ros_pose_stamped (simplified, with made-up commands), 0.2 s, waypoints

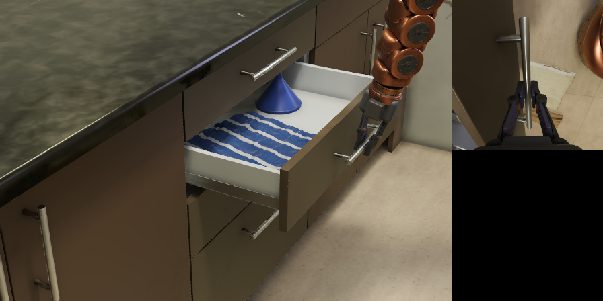R 215 472 29, 13 21 -97, -53 -81 -25, 11. Camera -1191 815 779, 88 -3 -47, -4 -100 -2
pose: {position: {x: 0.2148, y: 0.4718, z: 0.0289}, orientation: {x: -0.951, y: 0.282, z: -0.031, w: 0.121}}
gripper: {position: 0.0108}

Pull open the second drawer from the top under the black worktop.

pose: {position: {x: 0.2104, y: 0.4626, z: 0.0257}, orientation: {x: -0.953, y: 0.282, z: -0.032, w: 0.109}}
gripper: {position: 0.0000}
